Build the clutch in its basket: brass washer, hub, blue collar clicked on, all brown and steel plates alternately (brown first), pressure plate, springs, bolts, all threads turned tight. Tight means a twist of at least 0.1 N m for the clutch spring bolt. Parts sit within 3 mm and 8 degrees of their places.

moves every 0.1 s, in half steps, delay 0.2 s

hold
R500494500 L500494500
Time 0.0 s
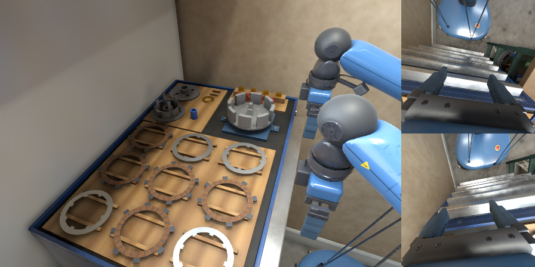C540 R573618393500600500461500408094e644583366 L550618323500600500461500408094e596583263

R500482500e500482500 L500482500e500482500
R500470500e502466499 L500470500e502466499
R500468500e502464499 L500468500e502464499
R502480499e502478499 L502480499e502478499
hold
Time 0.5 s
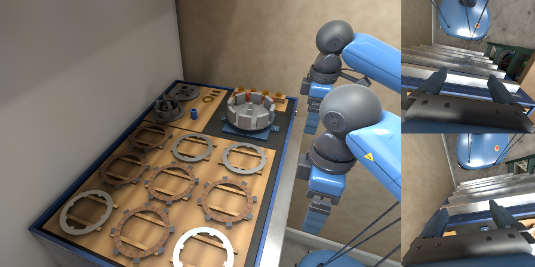C540 R573613393500600500461500408094e644579366 L550613323500600500461500408094e596580263

R500498500
hold
hold
hold
R500494500502500503500 L500492500504500502500
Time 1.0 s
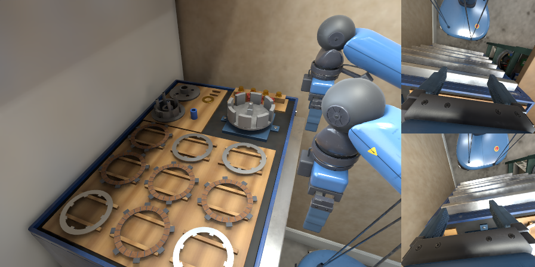C540 R573612393500600500461500408094e644577366 L550612323500600500461500408094e596577263

R498486501502500508500 L497484499506502506500
R492478502503498510500 L491476496507510508500
R483470507504498511460 L480472493508522509460
R465468516505494513460 L459476489504542511460
R447470524505492513460 L438482485498560513460
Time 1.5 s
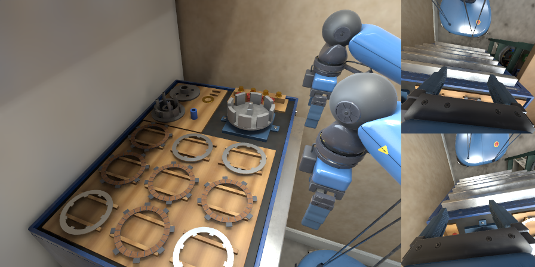C540 R571608393494600502462500408094e645577366 L548608323496600505456502410094e597577261

R431474528504490511500 L423488482494574513500
R420478533503488510472 L414492478491582512473
R413478537503486510500 L410494476490588510500
R409478539504486511500 L411494478487590510500
R411482538504486514500 L423494480490578510500
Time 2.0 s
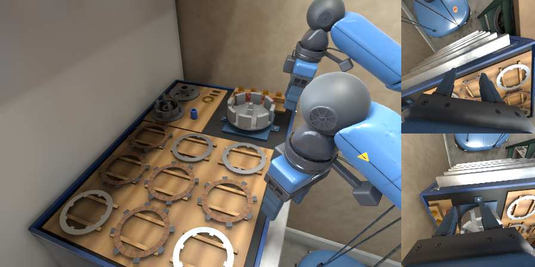C540 R554601401483598505470500405051e633578370 L529604318489599507411494455054e594577267

R416486535503486517500 L439496482493564511500
R429488529505488516500 L461498488496544509500
R444490523504492514500 L478496494499524505500
R465492516502494511500 L492498498499510503500
R482496508501496506500
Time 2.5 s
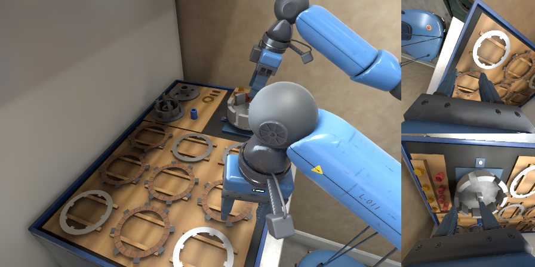C540 R532597410470595505482500402051e616576378 L512603313486599508402485513051e586578274

R493498504
L500498500
R500500500
hold
B500500499
B503500491
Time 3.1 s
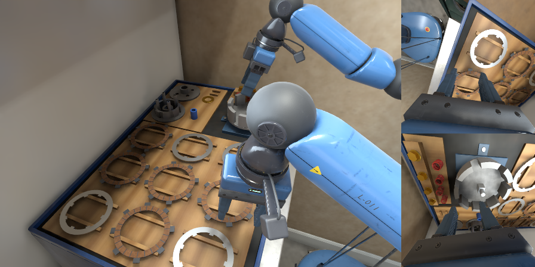C540 R528596412466594505485500401051e613575379 L512603313485599508402484515051e585578274

B509501475
B515502457
R495502503500500500500 B518502445
B520502441
B519502445
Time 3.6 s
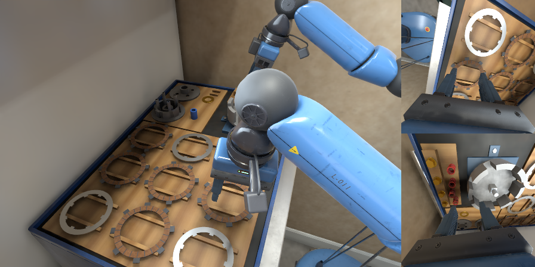C540 R534596422467594508475500403051e615575381 L509603325486598510404484524051e579578278

R503500500 B515501456
B508500474
hold
hold
L503498494501500501500
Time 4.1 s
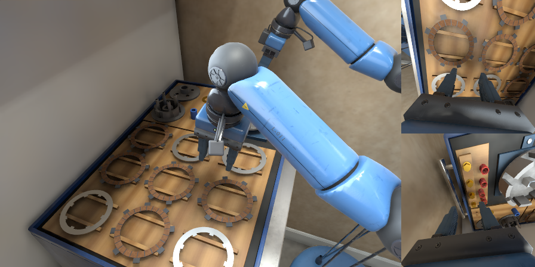C540 R544597439469594513460500408051e619576385 L504603348488599511409484539051e565578291

hold
hold
hold
hold
hold
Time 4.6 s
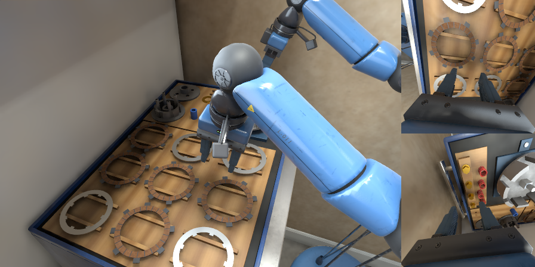C540 R544596438468594514461500408051e619576385 L504603346487598512409483539051e566578290

hold
hold
R499496499
R494494500500498500500
R484494501500494500500
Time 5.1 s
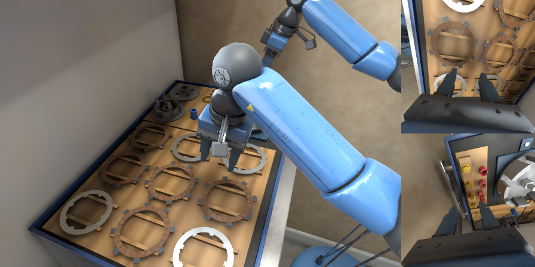C540 R544596438468594514461500408051e619576385 L504603346487598512409483539051e566578290

R472500500499490499500
R452510497499484499500
R435520496500480500500
R421528496501474499500
R410534496500470500500
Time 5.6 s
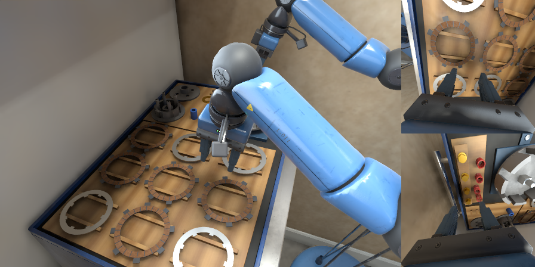C540 R536597438468594510470500405051e615574388 L504603347487598512409483539051e566578290

R407534496500470500500
R408534497500470500500
R412532496500472503500
R419528495500474503500
R438524496500478503500
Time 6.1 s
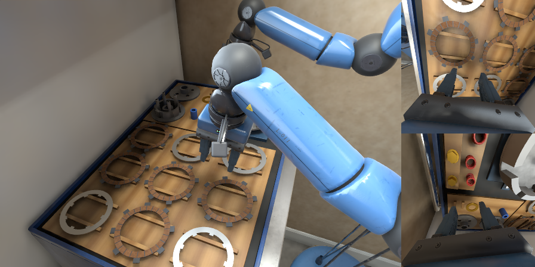C540 R511606437467595501497500400051e599568395 L504603347487598512409483539051e566578290

R455520497500484503500
R475514500501492501500
R489508500501496501500
hold
R500500500
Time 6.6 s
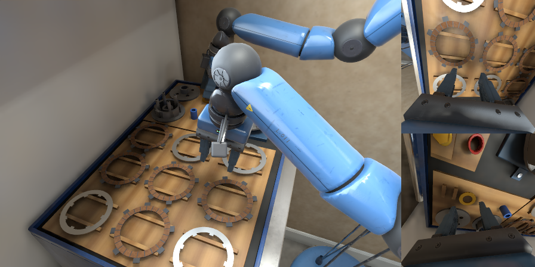C540 R498612436466594496512500401051e588560399 L504603347487598512409483539051e566578290

hold
hold
R500500500
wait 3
R501510499
R500520497
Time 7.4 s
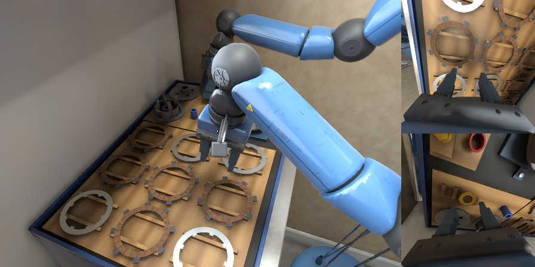C540 R498612436466594496512500401051e588560399 L504603347487598512409483539051e566578290

R499524496
R499520499
R501512499
hold
R500502500
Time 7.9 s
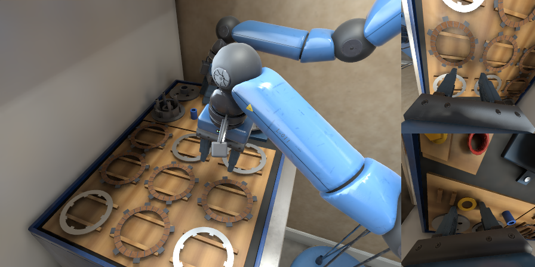C540 R498617436466594496512500401051e588560399 L504603347487598512409483539051e566578290

R500502500499500499483
hold
hold
hold
R500502497500500500500
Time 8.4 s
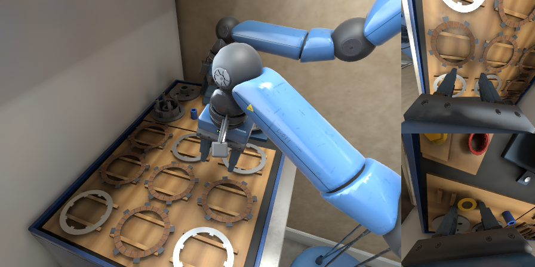C540 R498617436466594496512500401046e587560399 L504603347487598512409483539051e566578290

hold
R501502499
hold
hold
R501496499
R504488496
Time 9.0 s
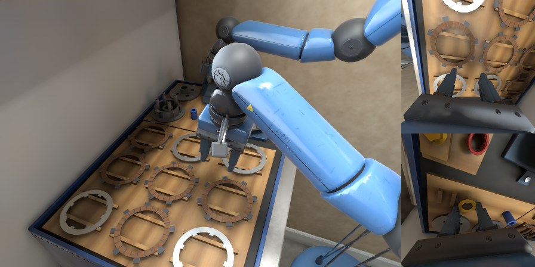C540 R498617436466594496512500401038e587560399 L504603347487598512409483539051e566578290

R509476489
R519464479
R529454466
R540448452
R549446444
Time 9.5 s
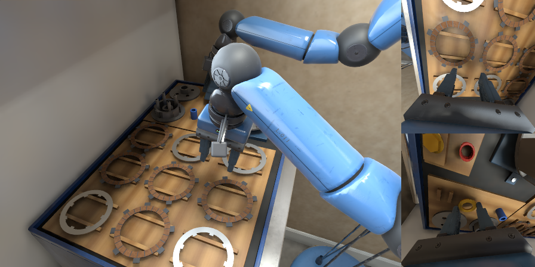C540 R501612432466594496512500401038e590562397 L504603347487598512409484539051e566578290

R554450438
R559460434
R560472430
R560484430
R559492434
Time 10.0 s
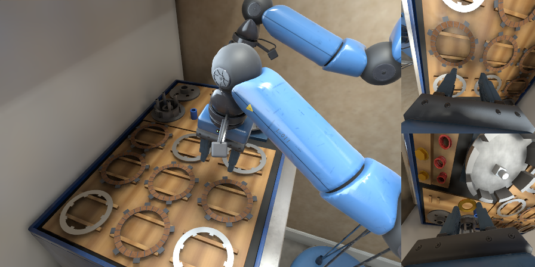C540 R515599416466594496512500401038e602570388 L504603347487598512409484539051e566578290

R547498445
R533502462
R519504479
R507504490
R501502496
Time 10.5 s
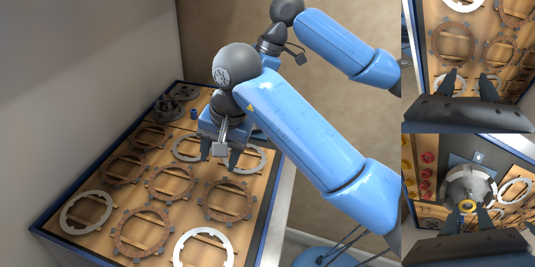C540 R528597402466594496512500401038e615575380 L504603347487598512409483539051e566578290

hold
R501500499
hold
hold
hold
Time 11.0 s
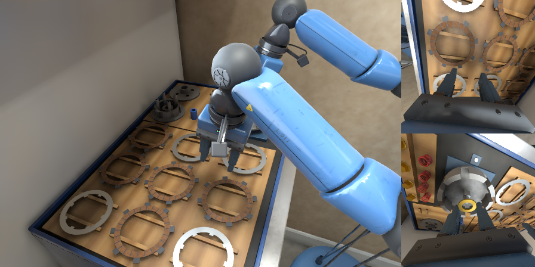C540 R529598401466594496512500401038e617576379 L504603347487598512409483539051e566578290

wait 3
R500512500501500501500
R499526501503502503500
R501536501503502503500
R501540501
R500538500
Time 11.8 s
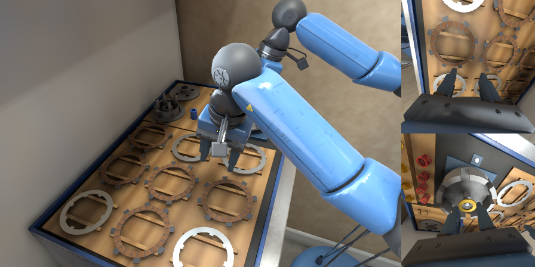C540 R528601401465594497512501401038e618576379 L504603347487598512409483539051e566578290

R500532500500500500512
R499518499
R500506500
hold
hold
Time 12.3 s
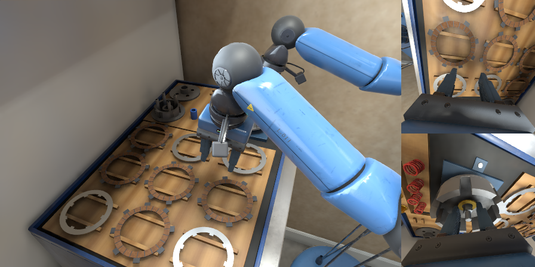C540 R529609401465594497511502401038e622577377 L504603347487598512409483539051e566578290

R500498500
hold
hold
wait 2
R500492500
R500484500
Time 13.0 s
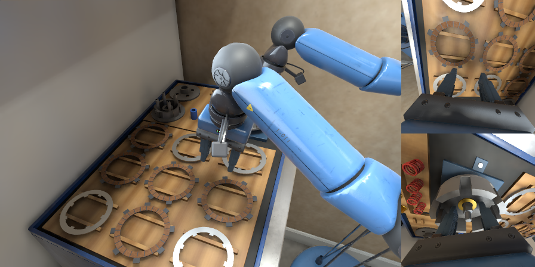C540 R528610401465594497511502401050e622577377 L504603347487598512409483539051e566578290

R499470501
R493460501499498501500
R480458505
R466464511500496503534
R446476516499492504500
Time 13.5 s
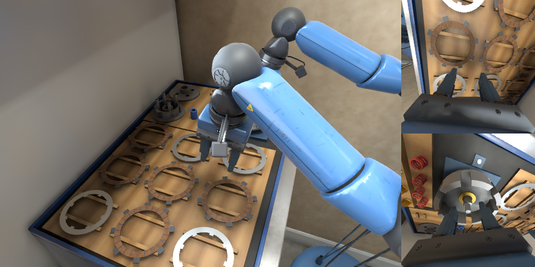C540 R528604402464593497512501401050e619576378 L504603347487598512409483539051e566578290

R426486522499490507500
R412494527497490508500
R406498530497488508500
R403500530497488508500
R402500529497488508500
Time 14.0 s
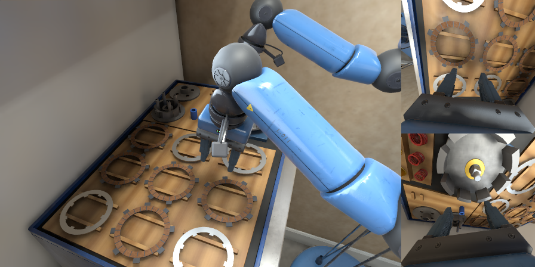C540 R511598406460591493519501402080e605572384 L504603347487598512409483539051e566578290

R402500529497488508500
R403500530498488510500
R408500529498488510500
R415500527497488508500
R432502522497492508500
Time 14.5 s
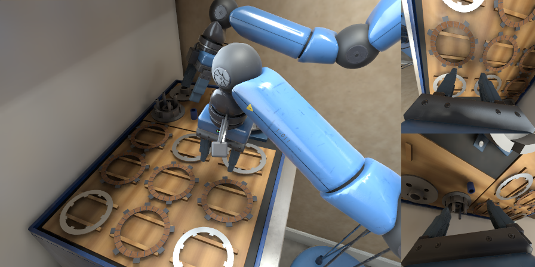C540 R484598415455588485531500405084e584559393 L504603347487598512409483539051e566578290

R452504516499494507500
R474506508
R490502501
R497502500
hold
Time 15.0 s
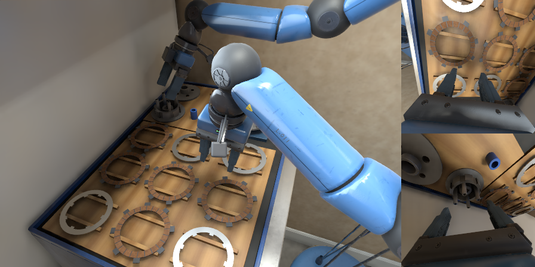C540 R468599420451585480538499407084e570545400 L504603347487598512409483539051e566578290

R500502500
hold
hold
hold
hold
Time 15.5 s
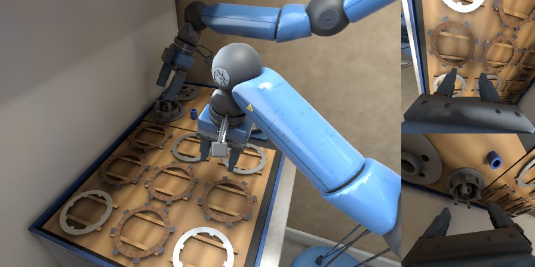C540 R467600420451585480538500407084e570544400 L504603347487598512409483539051e566578290

R501508499
R501518499
R500528500
R500532500
R500528500
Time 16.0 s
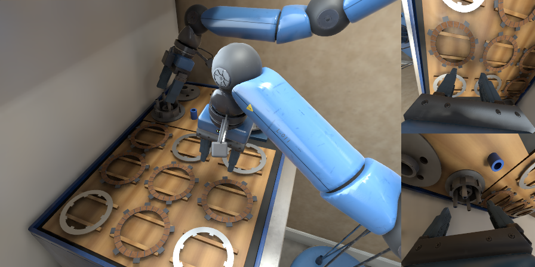C540 R467602420451585480538500407084e570544400 L504603347487598512409483539051e566578290

R500520500
R500510500
hold
hold
R503500500500500500473
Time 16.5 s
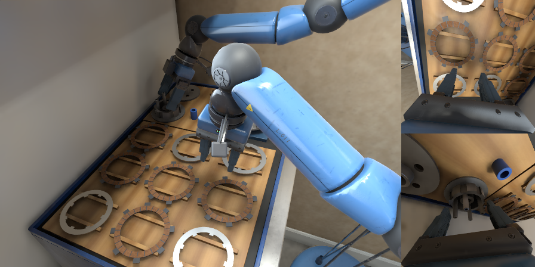C540 R467608420451585480538500407084e568542401 L504603347487598512409483539051e566578290

hold
R500500500
hold
hold
hold
hold
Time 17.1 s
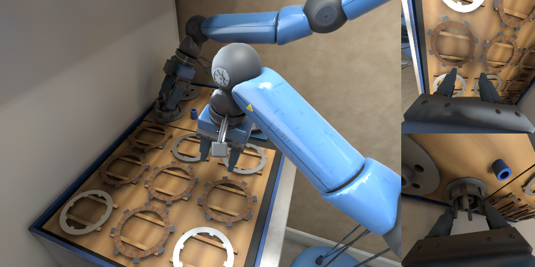C540 R467608420451585480538500407068e568542401 L504603347487598512409483539051e566578290

hold
R500492500
R501484499
R504466499
R511454497
R528450492
R547454485
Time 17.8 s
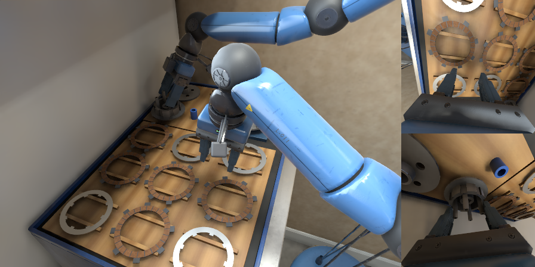C540 R468605420451585480538500407068e570544400 L504603347487598512409484539051e566578290

R567460480
R582466476
R592472474
R595474471
R588478473
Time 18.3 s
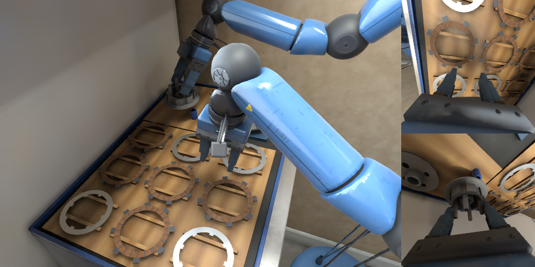C540 R482594416451585480537500407068e583558395 L504603347487598512409484539051e566578290

R578484477
R564488482
R553494485
R554496484
R562498481
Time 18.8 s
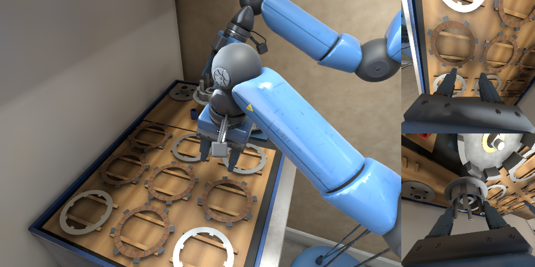C540 R505588409451585480537500407068e600569389 L504603347487598512409483539051e566578290

R572498477
R579498475
R570498480
R553502485
R528504492
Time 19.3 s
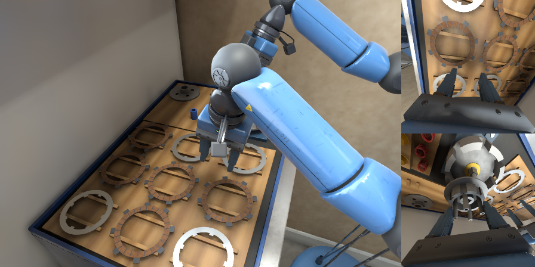C540 R522588404451585480537500407068e615575383 L504603347487598512409484539051e566578290

R511506497
hold
R501500499
hold
hold
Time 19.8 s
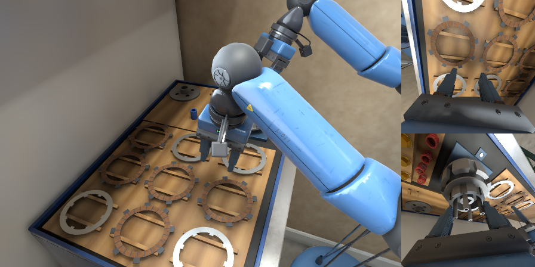C540 R530589402451585480538500407068e621576380 L504603347487598512409483539051e566578290

hold
hold
hold
hold
hold
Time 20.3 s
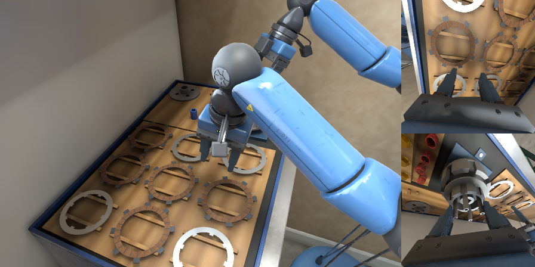C540 R530589401451585480538500407068e621576380 L504603347487598512409483539051e566578290

hold
R501500499
R501504499
R503506500
R501508501
R500508500
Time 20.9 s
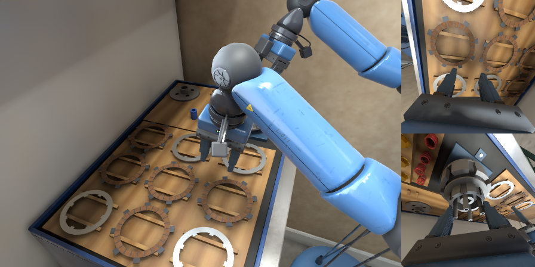C540 R530590401451585480538500407068e622577380 L504603347487598512409483539051e566578290

R501510499
R501510499
R500508500
R500508500
R501508499
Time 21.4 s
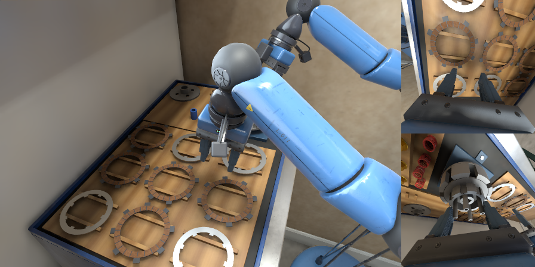C540 R530593401451585480538500407068e623577379 L504603347487598512409483539051e566578290

R501510499
R501510501
R501510501
R501508499
R501508499
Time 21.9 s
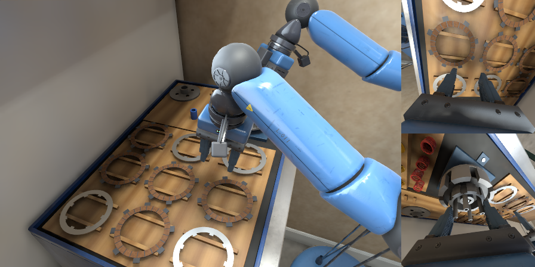C540 R530596402451585480538500407068e624577378 L504603347487598512409483539051e566578290

R500508500
R500508500
R500510500
R501508499
R501504499
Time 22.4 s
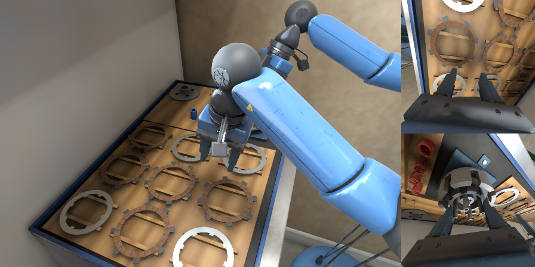C540 R530599401451585480538500407068e625577378 L504603347487598512409483539051e566578290

hold
hold
R500500500500500500510
hold
hold
hold
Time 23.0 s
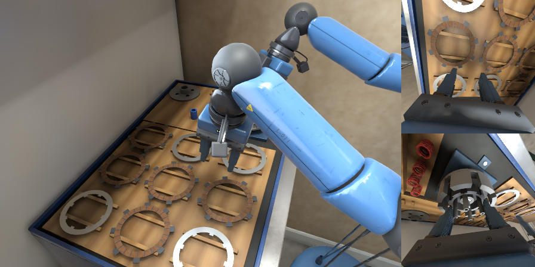C540 R530600401451585480538500407068e626577378 L504603347487598512409483539051e566578290

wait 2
R500492500
R500482500
R497468500
R490458501
R474458505501498499500
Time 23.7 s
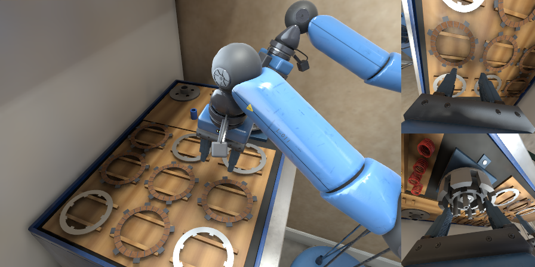C540 R530598401451585480537500407078e625577378 L504603347487598512409483539051e566578290

R456468509501500496460
R433488515501500493460
R416508517501500493460
R408526520503500494500
R406540519503500494465
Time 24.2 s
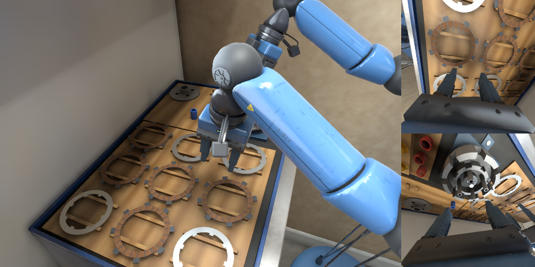C540 R521590403453586481538500407078e613574383 L504603347487598512409483539051e566578290

R409548519504500493500
R416548517504500496500
R433544515503502497500
R452536511503502497500
R470524507
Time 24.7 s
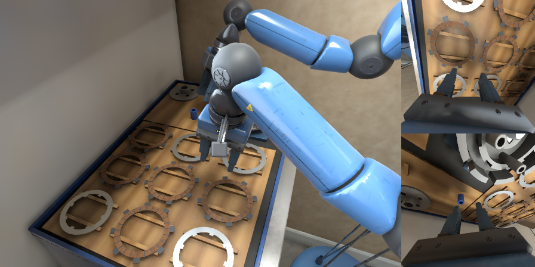C540 R496601409459590483538499408036e592565390 L504603347487598512409483539051e566578290

R487514504
R496506501500500500500
R500502500
hold
hold
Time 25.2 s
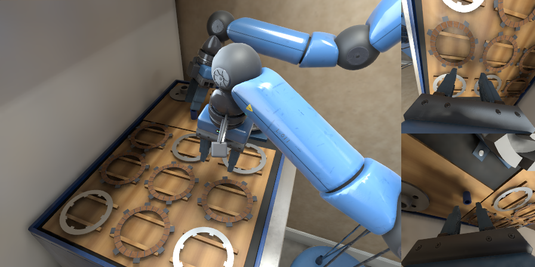C540 R488607410461590484538500407036e586561391 L504603347487598512409483539051e566578290

hold
R500500500
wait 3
R500512500
R500524500
R501528499
R501526499
